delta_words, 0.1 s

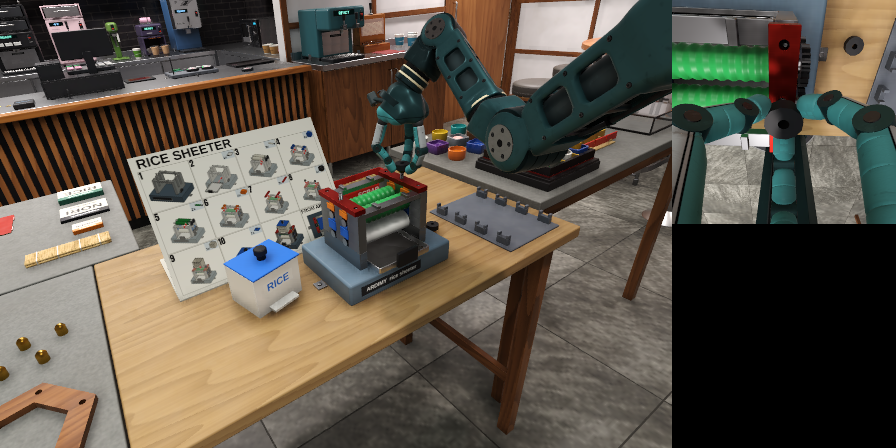R 114 305 783, -1 100 0, 100 1 9, 24, tips 0 -20 152, 17 10 152, -18 10 152. Base. Camera 1311, -3 48 87, 100 7 0

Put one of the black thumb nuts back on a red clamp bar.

R down 9 tipaway 0 close 15t500510496i489491494m510493495 B500500500
